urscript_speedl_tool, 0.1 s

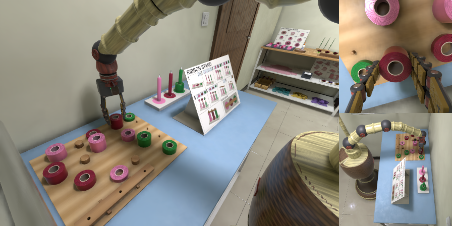R -220 426 590, 0 100 0, -84 0 -54, 55. Base. Camera 1262, 3 55 83, 100 -5 0

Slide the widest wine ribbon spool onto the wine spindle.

speedl(in_tool([-0.006, 0.001, -0.112, 0.03, 0.02, 0.00]), a=5)
rq_move(167)
set_base([0.000, 0.000, 0.00])
